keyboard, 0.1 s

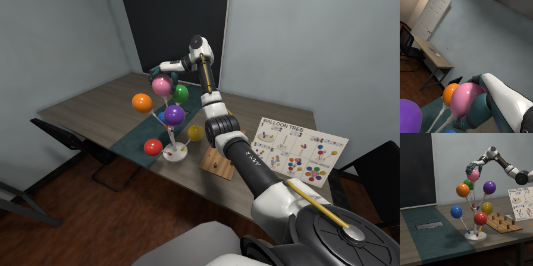R -169 267 578, -48 88 2, -88 -48 0, 82, tips 15 -1 124, 21 97 126, 4 95 125, -13 93 121, -27 93 108. Base. Camera 750, 0 69 72, 100 -1 0

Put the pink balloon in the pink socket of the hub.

> f2 x14
